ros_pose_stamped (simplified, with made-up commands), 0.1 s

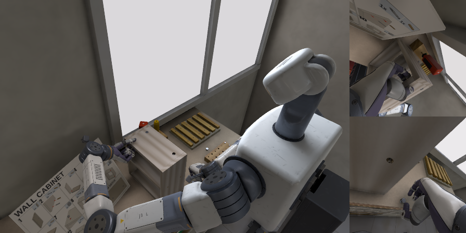R 358 -46 21, 0 0 -100, 94 -35 0, 11, tips 17 29 106, 18 66 108, 7 43 74, -10 40 66, -22 39 60. L 581 143 250, 1 -100 6, 0 6 100, 10, tips 15 -33 124, 24 -58 124, 6 -58 125, -10 -43 56, -22 -42 51. Base. Camera -71 545 1031, 54 -55 -64, -69 -73 4
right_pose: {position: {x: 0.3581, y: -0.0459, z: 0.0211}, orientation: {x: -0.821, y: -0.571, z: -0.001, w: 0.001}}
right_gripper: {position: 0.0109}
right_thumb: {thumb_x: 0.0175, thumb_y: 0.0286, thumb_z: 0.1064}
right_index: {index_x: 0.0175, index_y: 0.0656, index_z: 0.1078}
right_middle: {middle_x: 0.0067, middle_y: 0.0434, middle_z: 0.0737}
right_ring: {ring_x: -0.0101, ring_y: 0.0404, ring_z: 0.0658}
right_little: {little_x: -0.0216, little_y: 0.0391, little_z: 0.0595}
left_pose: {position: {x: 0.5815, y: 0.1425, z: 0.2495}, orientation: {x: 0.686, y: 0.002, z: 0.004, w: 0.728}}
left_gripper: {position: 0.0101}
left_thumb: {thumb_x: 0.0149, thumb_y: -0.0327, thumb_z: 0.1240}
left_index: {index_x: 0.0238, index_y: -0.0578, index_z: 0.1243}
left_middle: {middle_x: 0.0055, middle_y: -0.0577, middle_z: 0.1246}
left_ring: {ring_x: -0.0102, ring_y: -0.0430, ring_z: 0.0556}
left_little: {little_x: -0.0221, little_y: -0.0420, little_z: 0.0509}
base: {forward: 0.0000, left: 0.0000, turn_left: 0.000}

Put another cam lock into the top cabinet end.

right_pose: {position: {x: 0.3608, y: -0.0426, z: 0.0061}, orientation: {x: -0.821, y: -0.571, z: -0.001, w: 0.001}}
right_gripper: {position: 0.0114}
right_thumb: {thumb_x: 0.0174, thumb_y: 0.0285, thumb_z: 0.1066}
right_index: {index_x: 0.0175, index_y: 0.0656, index_z: 0.1077}
right_middle: {middle_x: 0.0066, middle_y: 0.0435, middle_z: 0.0738}
right_ring: {ring_x: -0.0101, ring_y: 0.0404, ring_z: 0.0659}
right_little: {little_x: -0.0214, little_y: 0.0391, little_z: 0.0596}
left_pose: {position: {x: 0.5812, y: 0.1444, z: 0.2402}, orientation: {x: 0.689, y: 0.006, z: 0.001, w: 0.725}}
left_gripper: {position: 0.0000}
left_thumb: {thumb_x: 0.0171, thumb_y: -0.0705, thumb_z: 0.1042}
left_index: {index_x: 0.0225, index_y: -0.0479, index_z: 0.1204}
left_middle: {middle_x: 0.0053, middle_y: -0.0486, middle_z: 0.1205}
left_ring: {ring_x: -0.0106, ring_y: -0.0425, ring_z: 0.0561}
left_little: {little_x: -0.0217, little_y: -0.0420, little_z: 0.0509}
base: {forward: 0.0000, left: 0.0002, turn_left: 0.000}
